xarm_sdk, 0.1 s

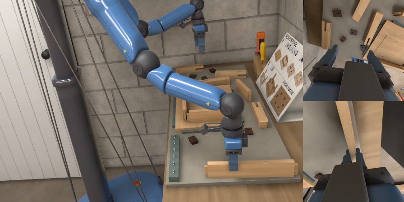R 457 -547 67, 0 -1 -100, -22 -98 1, 17. L 552 274 220, 0 0 -100, 0 -100 0, 94. Base. Camera 196 -1365 753, 3 90 -44, 99 -10 -13
right.set_servo_cartesian([457.4, -546.6, 67.0, 179.7, 0.1, -12.8])
right.set_gripper_position(157)
left.set_servo_cartesian([552.1, 273.8, 220.1, -180.0, 0.0, 0.0])
left.set_gripper_position(850)
base.move(0.0, 0.0, 0.0)

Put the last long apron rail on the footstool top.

right.set_servo_cartesian([456.9, -546.9, 71.3, 179.7, 0.1, -12.8])
right.set_gripper_position(3)
left.set_servo_cartesian([552.1, 273.9, 220.1, -180.0, 0.0, 0.0])
base.move(0.1, 0.0, 0.0)
